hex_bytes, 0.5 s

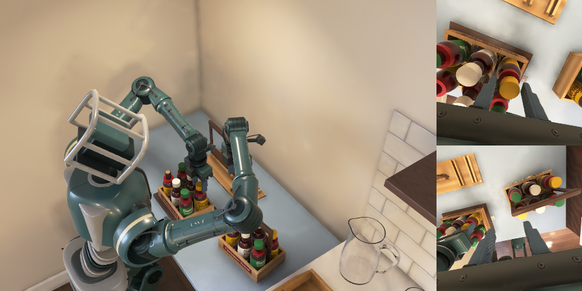R 39 1114 1113, 0 100 0, 55 0 -84, 50. L -94 1286 1236, 1 100 0, 66 0 -75, 43. Base. Camera 1440, -1 66 75, 100 2 0

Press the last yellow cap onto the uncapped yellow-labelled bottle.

8008008008008008008CA79B70558680477B80093F800800800
